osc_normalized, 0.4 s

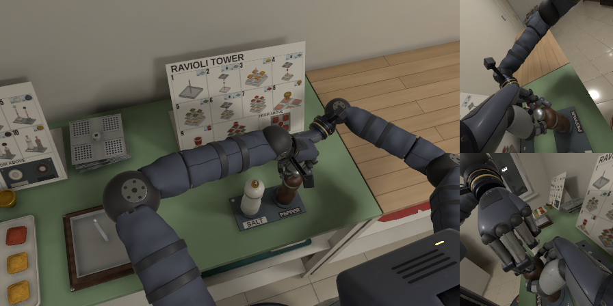R 453 -119 142, -79 41 -45, 46 89 0, 31, tips 15 15 124, 15 75 125, 6 45 62, -10 43 56, -22 42 51. L 447 -117 181, 0 0 -100, -22 98 0, 31, tips 15 -24 124, 23 -70 125, 6 -70 125, -10 -40 66, -21 -39 59. Base. Camera 98 266 1015, 46 -24 -85, -35 -93 7

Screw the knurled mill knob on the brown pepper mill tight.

[0.000, 0.000, 0.000, 0.000, 0.000, 0.000, 0.67, 0.000, 0.000, 0.000, 0.000, 0.000, 0.000, 0.000, 0.000, 0.000, 0.000, 0.000, 0.000, 0.000, 0.000, 0.000, 0.000, 0.000, 0.000, 0.000, 0.000, 0.000, 0.90, 0.001, -0.023, -0.006, 0.001, 0.039, -0.004, 0.000, 0.031, 0.000, 0.000, 0.000, 0.000, 0.000, 0.000, 0.000, 0.000, 0.000, 0.000]
